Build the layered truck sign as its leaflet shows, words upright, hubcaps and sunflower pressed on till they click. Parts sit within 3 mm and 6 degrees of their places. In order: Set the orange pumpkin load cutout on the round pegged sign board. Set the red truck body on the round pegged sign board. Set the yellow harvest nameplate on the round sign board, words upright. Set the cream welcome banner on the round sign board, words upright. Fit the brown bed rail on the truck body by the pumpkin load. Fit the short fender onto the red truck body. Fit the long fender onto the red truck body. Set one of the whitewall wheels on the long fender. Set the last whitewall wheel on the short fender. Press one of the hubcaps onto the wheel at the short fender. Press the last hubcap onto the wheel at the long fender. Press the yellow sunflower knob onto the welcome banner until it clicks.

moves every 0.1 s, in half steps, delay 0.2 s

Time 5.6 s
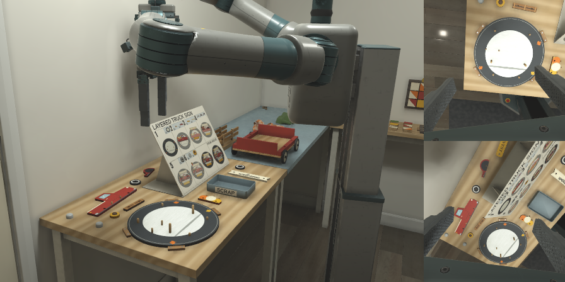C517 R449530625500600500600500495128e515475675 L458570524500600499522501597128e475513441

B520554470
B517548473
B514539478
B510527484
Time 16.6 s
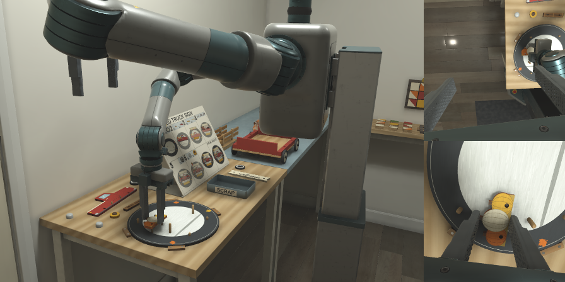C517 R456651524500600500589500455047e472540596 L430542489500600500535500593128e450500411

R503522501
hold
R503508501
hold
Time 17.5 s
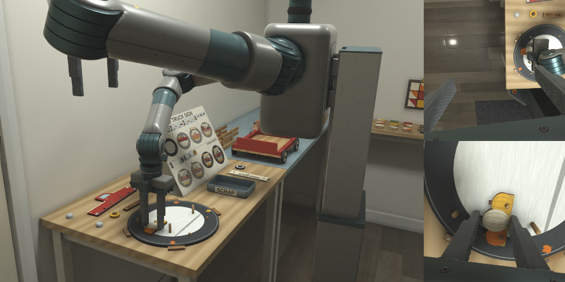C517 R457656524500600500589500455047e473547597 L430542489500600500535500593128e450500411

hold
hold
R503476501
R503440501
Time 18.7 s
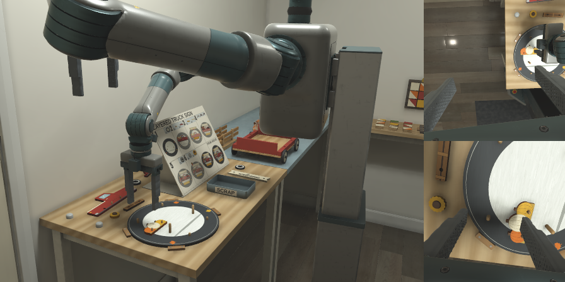C517 R445643537500600500590500456086e473537606 L430542489500600500536500593128e450500411

R400498617500496500500
R400498617501494502500
R401500615
R407506608501496502500
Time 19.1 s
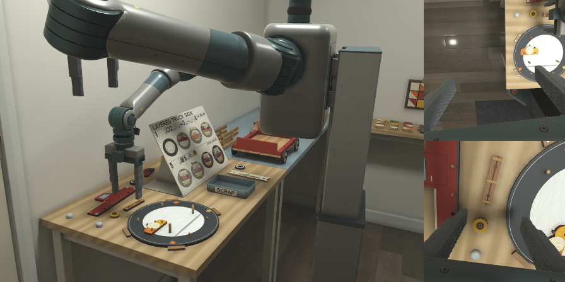C517 R431643552501600500591499458086e475538615 L430542489500600500535500593128e450500411

R419514595501496502500
R437522578
R458522553
R479514530
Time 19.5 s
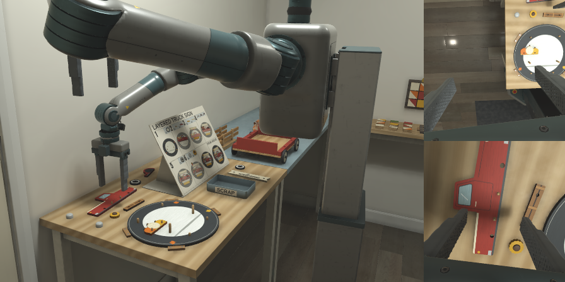C517 R413644572501600500592499461086e476541617 L430542489500600500535500593128e451500411

hold
hold
hold
hold
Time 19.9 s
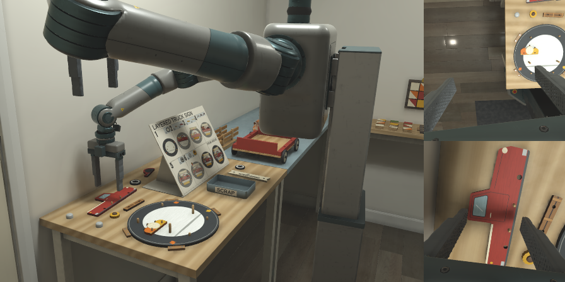C517 R409647577501600500592499461086e477545616 L430542489500600500536500593128e451500411

R500518500500500500523
R498536501
R500552500
R500554500499500503500
R501546502
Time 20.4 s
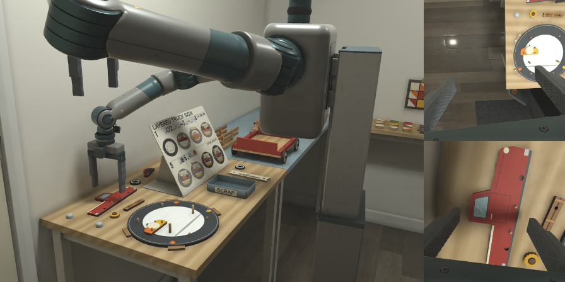C517 R408649577501600500592499461109e477547615 L430542489500600500536500593128e451500411

R503536501
hold
hold
hold
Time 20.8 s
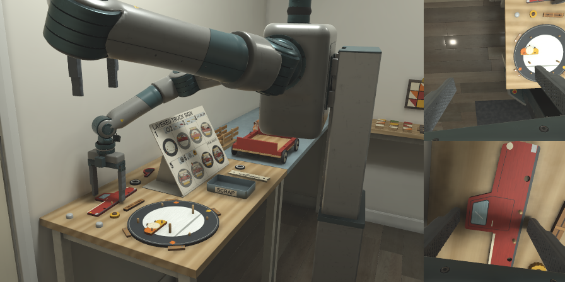C517 R408657577500600500592500461109e477552612 L430542489500600500535500593128e451500411

hold
R504498500
hold
R503498501500500500460
R503498501500500500460
R503498501500500500460
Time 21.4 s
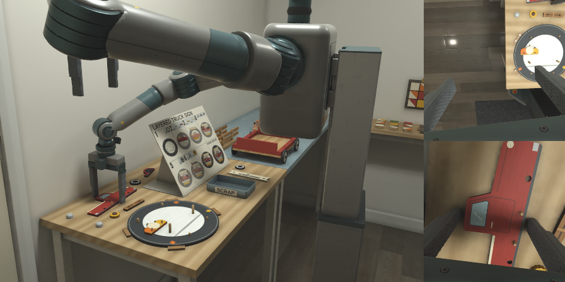C517 R408659576500600500592500461109e478553611 L430542489500600500536500593128e451500411

R503498501500500500490
R503488501500500500490
R503472501500500500490
R503448501
R505428502
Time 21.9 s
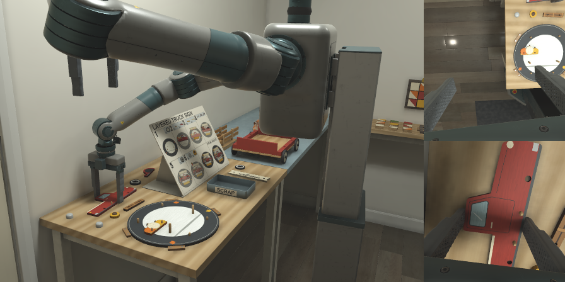C517 R408659577500600500592500461092e477553611 L430542489500600500536500593128e451500411

R515422495e491442524
R534432484e496444529
R561450465
R590468447499502498500
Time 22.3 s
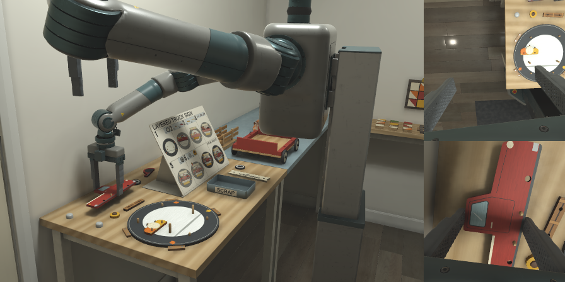C517 R408649576499600500592501461092e477546615 L430542489500600500535500593128e451500411

R612480432499504498500
R627488423499504498500
R635494417499506498500
R639498415
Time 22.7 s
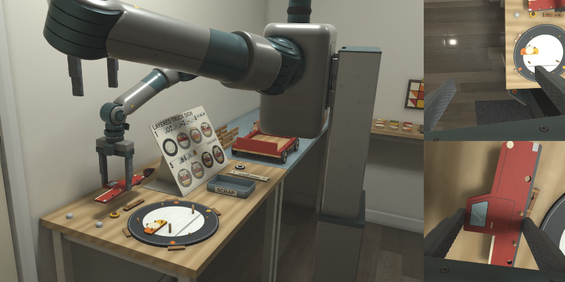C517 R418643571499600500592501461092e477538621 L430542489500600500535500593128e451500411

R641498414499504498500
R641498414499504498500e490498474
R637500416499504498500e487504464
R631504421499504498500e487510458
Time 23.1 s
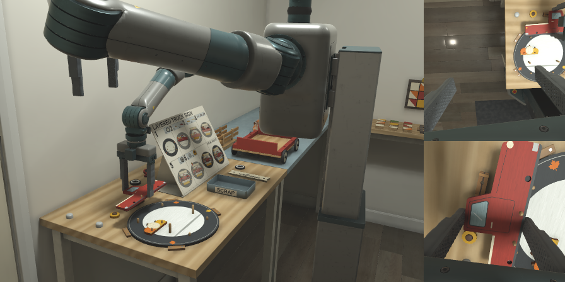C517 R442643556499600500591501458092e477535622 L430542489500600500535500593128e451500411

R614512431499504498500
R592520446
R563522464
R536514479
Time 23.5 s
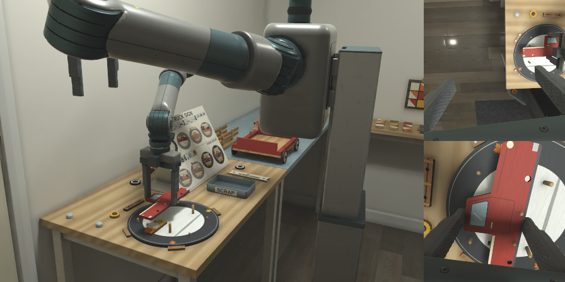C517 R463643543499600500590500456092e475536617 L430542489500600500536500593128e450500411

hold
R507500497
hold
hold
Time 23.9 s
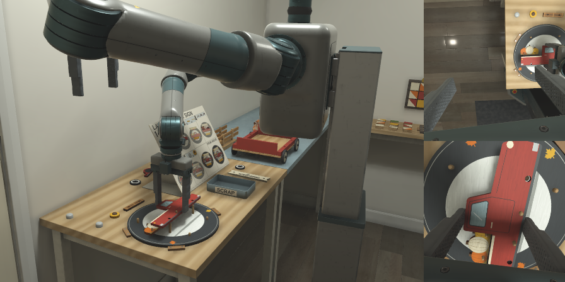C517 R470646538500600500589500455092e475539613 L430542489500600500536500593128e450500411

R503498501
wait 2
R504502503500502500500
R504506503
R503512501
R503518501
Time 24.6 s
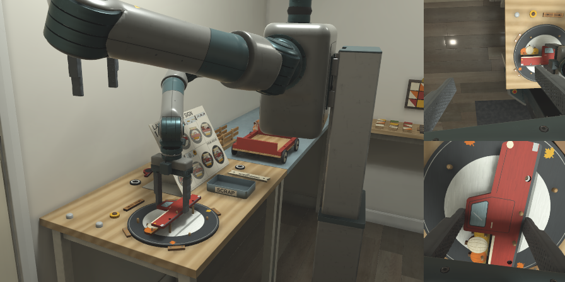C517 R471647538500600500589500455092e475540613 L430542489500600500535500593128e450500411

R503524501
R503528501
R503528501
R503528501
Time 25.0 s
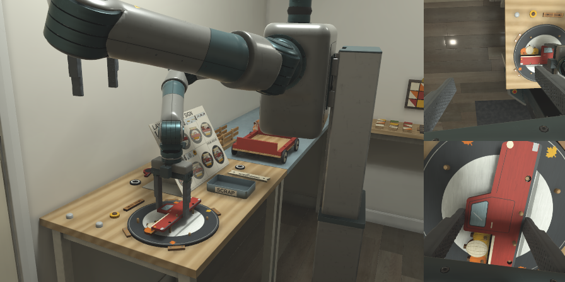C517 R471650538500600500589500454092e475542613 L430542489500600500536500593128e450500411

R503528501
R503524501
hold
hold
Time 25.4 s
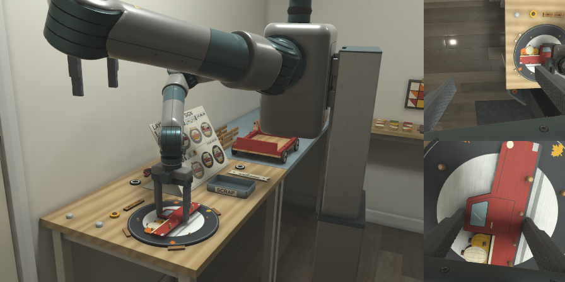C517 R471655538500600500589500454092e476546612 L430542489500600500535500593128e450500411

hold
hold
hold
R503500501500500500510
R503500501500500500509
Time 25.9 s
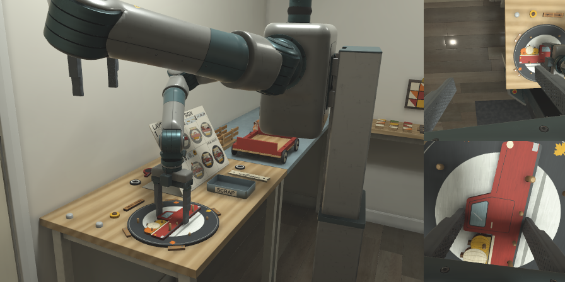C517 R471656538500600500589500454092e476547612 L430542489500600500536500593128e450500411

hold
R503498501
R503494501
R503474501e495478498
R503446501
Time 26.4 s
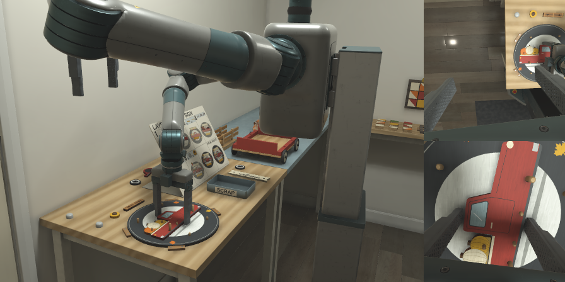C517 R471657538500600500589500454101e476547612 L430542489500600500536500593128e450500411

R503406501
R501382502
R503404501
R503444501
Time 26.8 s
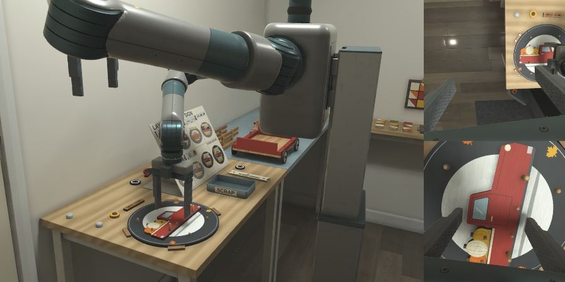C517 R471647538500600500589500454101e475542613 L430542489500600500536500593128e450500411

hold
hold
hold
hold
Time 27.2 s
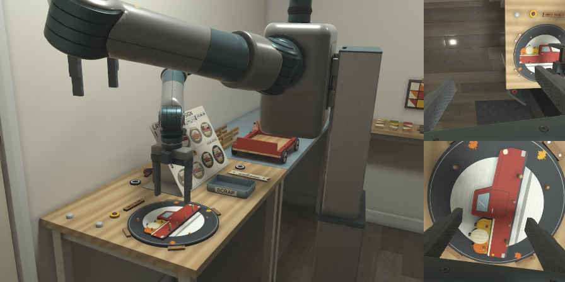C517 R471638538500600500589500454101e474534614 L430542489500600500536500593128e450500411

R503444501500500500460
R503388501500500500460e498418510
R503344501500500500466e502386514
R504332505e508378518
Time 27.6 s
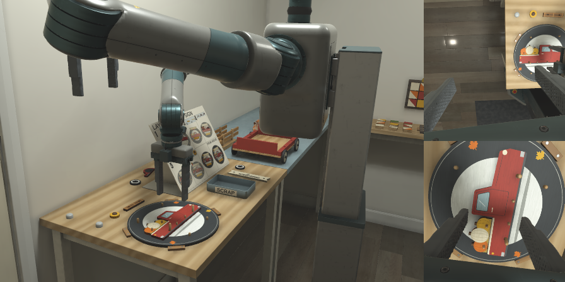C517 R471634538500600500589500454068e474533615 L430542489500600500535500593128e450500411

R502336523
R500348551502498499500
R495384593502496499500
R490422630500494500500
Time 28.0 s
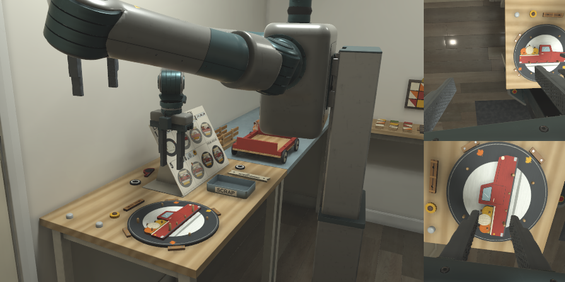C517 R470611539500600500589500454049e476513618 L430542489500600500536500593128e450500411

R488452658500494500500
R488466667500494500500e590482641
R487472670502494499500e597484631
R489474669502492499500e602490622
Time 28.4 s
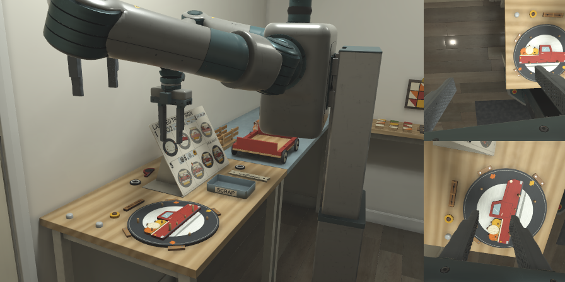C517 R468595560499600500590500457049e485503636 L430542489500600500536500593128e450500411

R489474669502492499500e607496615
R488474671e609500606
R488474671502494499500e609502595
R488474671500494500500e604506581
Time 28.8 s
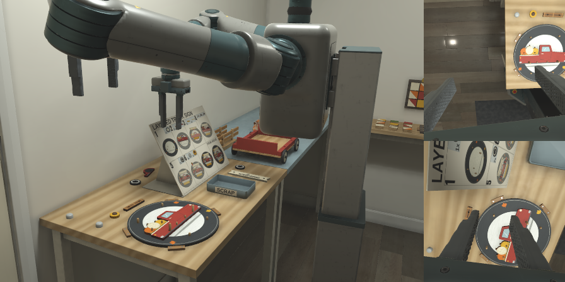C517 R465590587500600500592500461049e501501658 L430542489500600500535500593128e451500411

R488474671502492499500e599506571
R488476671e595508561
R488476671502494499500e586510550
R487476670501494502500e577508541
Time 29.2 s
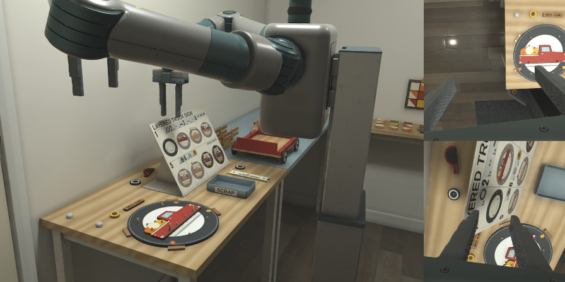C517 R462586615500600499593500464049e519501673 L430542489500600500535500593128e451500411

R487474670501492502500
R487474670503492501500
R485474671503492501500
R486480668
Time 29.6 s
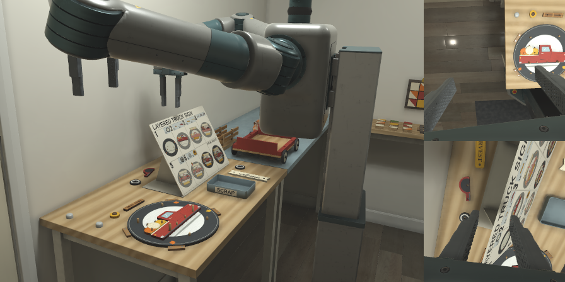C517 R459583642500600499595500468049e533503681 L430542489500600500535500593128e451500411

R487512652503494501500
R490554630e501534506
R494604587502496499500e486548502
R495638546e478560499
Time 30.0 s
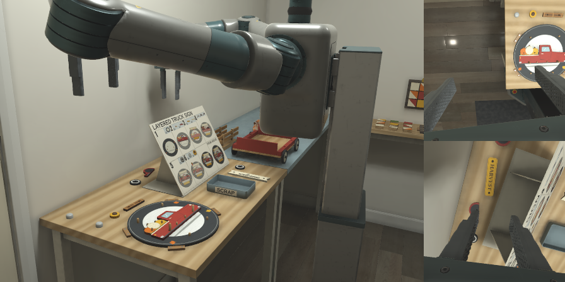C517 R457582669500600499596500471049e540505684 L430542489500600500535500593128e451500411

R499660516e472574498
R500670500e473578495
R500672496e468578488
R502672495
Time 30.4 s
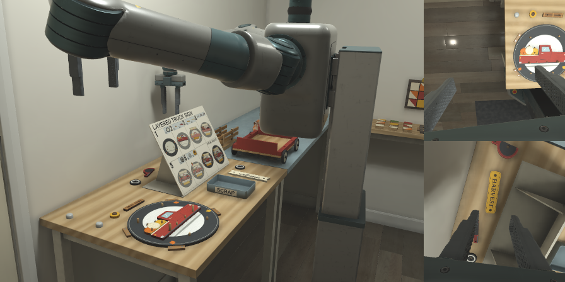C517 R456603678501600499596499473049e539514685 L430542489500600500536500593128e451500411

R501664497
R501652497
R501626497
R503596496
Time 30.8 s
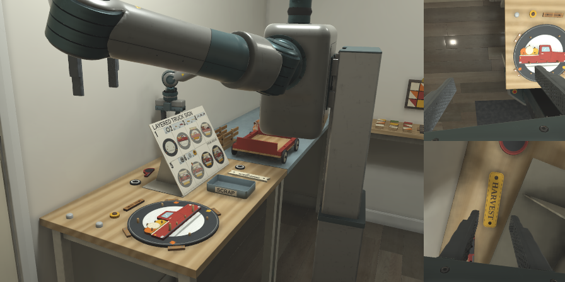C517 R456631678501600499596499473049e534527683 L430542489500600500535500593128e451500411

R503556496
hold
R501508497501500502500
hold
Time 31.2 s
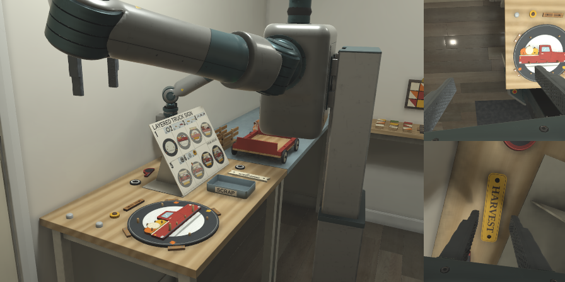C517 R456646677501600500596499473049e530537681 L430542489500600500536500593128e451500411

hold
hold
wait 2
R501496497
R500496496
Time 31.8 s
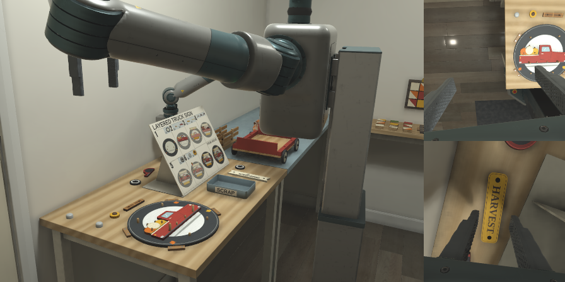C517 R456647677500600500596500473049e530537681 L430542489500600500535500593128e451500411

hold
hold
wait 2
R504518503
R503536505
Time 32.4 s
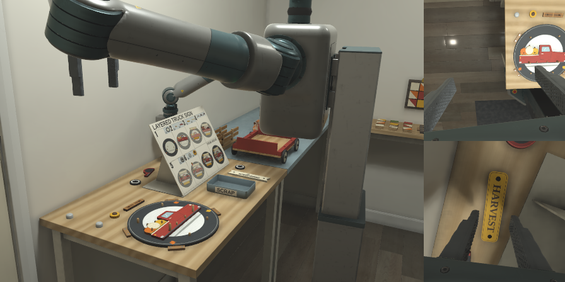C517 R455647677500600500596500473049e530537681 L430542489500600500536500593128e451500411

R503552505
R500554504
R501548502
R502536499
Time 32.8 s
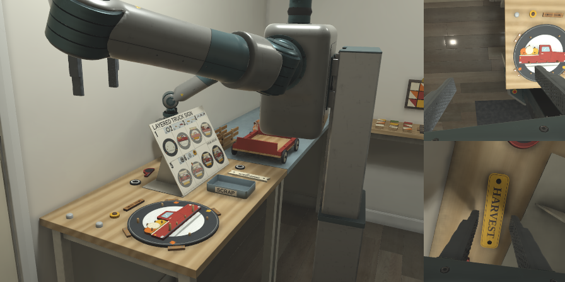C517 R455653678500600500596500473049e529540680 L430542489500600500536500593128e451500411

R502520499
hold
hold
hold
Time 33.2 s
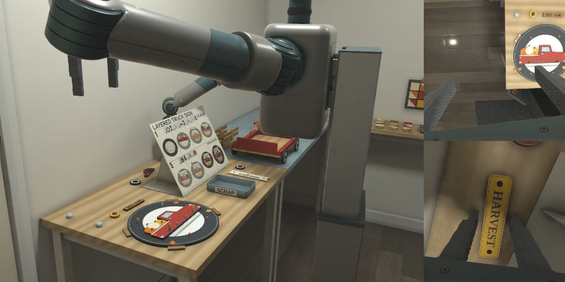C517 R455658678500600500596500473049e527545678 L430542489500600500536500593128e451500411

R502498499500498500460
R502498499500498500460
R502498499500500500460
hold
R502494499
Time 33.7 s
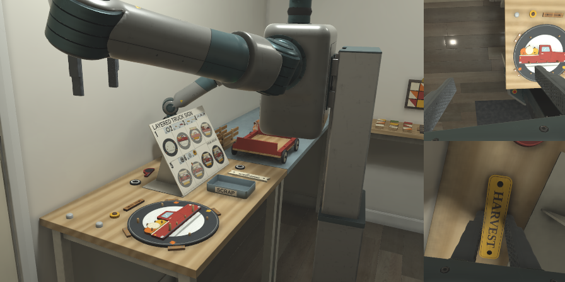C517 R455659678500600500596500473033e527545678 L430542489500600500535500593128e451500411

R502474499
R502446499e502466508
R502408499
R502378499
R504354498
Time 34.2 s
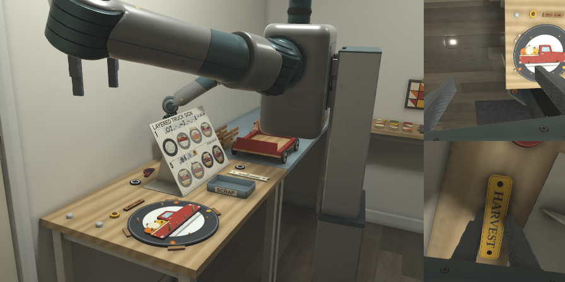C517 R455657678500600500596500473033e528543679 L430542489500600500535500593128e451500411

R504342498
R502334499
R502332499e520420510
R502332499e519422507
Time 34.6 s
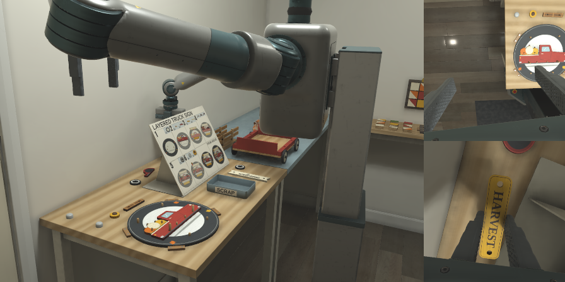C517 R455634678499600500596501473033e533531683 L430542489500600500536500593128e451500411

R504332498e517422503
R504332498e511428499
R505334491499496498500e509428496
R511354462499478498500
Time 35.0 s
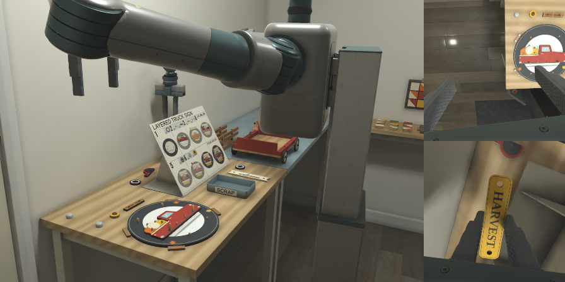C517 R455611678499600500596501473033e538518685 L430542489500600500535500593128e451500411

R520384424500458500500
R528432385502438499500
R534474360502424499500
R538504345499416498500e481490491
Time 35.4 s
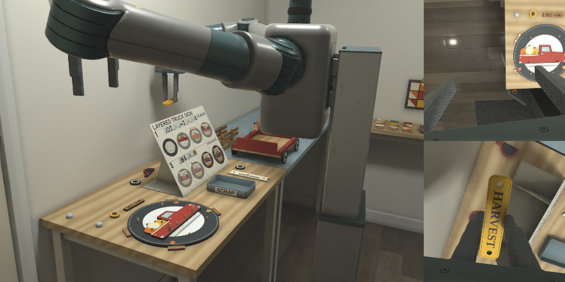C517 R456584673500600500598500482033e541507685 L430542489500600500536500593128e451500411

R540516340499412498500
R541520337497410499500
R543520336497410499500
R543522336497408499500
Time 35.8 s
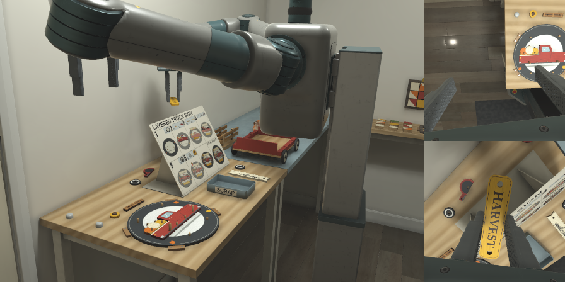C517 R462581650500600501597500526033e540504684 L430542489500600500535500593128e451500411

R540522335497408499500e423500463
R540522335499410498500
R540520335499410498500
R541520337497410499500
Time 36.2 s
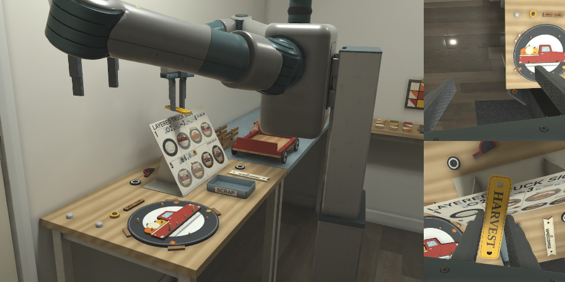C517 R468584624499600501571500570033e531504680 L430542489500600500536500593128e451500411

R543522336497410499500e389508424
R543522338497410499500e387506414
R542520339497410499500e384504398
R542520339497410499500
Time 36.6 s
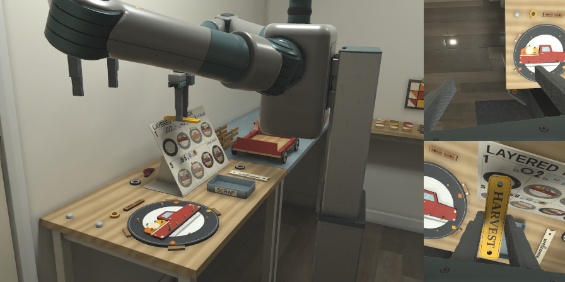C517 R475588598500600501528499596033e515504670 L430542489500600500535500593128e451500411

R542520339497410499500
R542520339498412501500
R542520339498412501500
R543520338498412501500e406516343
